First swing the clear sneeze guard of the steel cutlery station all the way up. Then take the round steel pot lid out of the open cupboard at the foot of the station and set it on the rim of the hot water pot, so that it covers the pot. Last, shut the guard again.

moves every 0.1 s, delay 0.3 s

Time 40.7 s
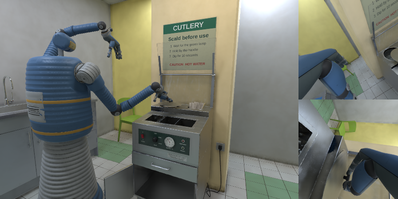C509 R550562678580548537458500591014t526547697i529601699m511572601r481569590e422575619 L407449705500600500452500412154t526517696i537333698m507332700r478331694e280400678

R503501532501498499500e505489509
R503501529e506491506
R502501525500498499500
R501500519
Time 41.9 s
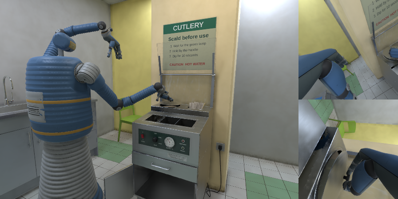C509 R555564700578548540455500589014t526547697i529601699m511572601r481569590e423565629 L407449705500600500452500412154t526517696i537333698m507332700r478331694e280400678

R497498500
hold
hold
R498497499
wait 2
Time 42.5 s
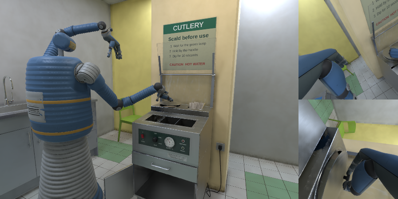C509 R554564700578548540455500589014t526547697i529601699m511572601r481569590e423565629 L407449705500600500452500412154t526517696i537333698m507332700r478331694e280400678

R498501500
R498505500
R497509500
R498510500t503527492i504474492
R498508500e502504496
R498505500
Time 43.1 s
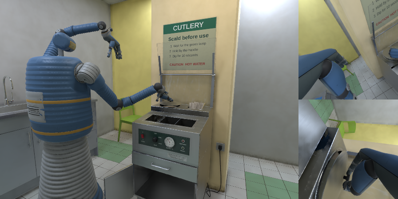C509 R554566700578548540454500589014t526547697i529601699m511572601r481569590e422565628 L407449705500600500452500412154t526517696i537333698m507332700r478331694e280400678

hold
hold
hold
hold
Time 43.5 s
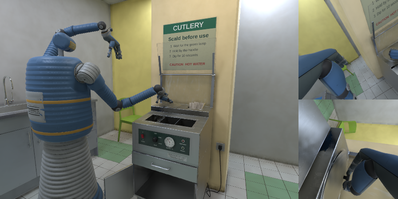C509 R554569701578548540455500589014t527547697i529601700m511572601r481569590e422567627 L407449705500600500452500412154t526517696i537333698m507332700r478331694e280400678

R499497500
R498496501
hold
R497496501
R497497501
R498498501
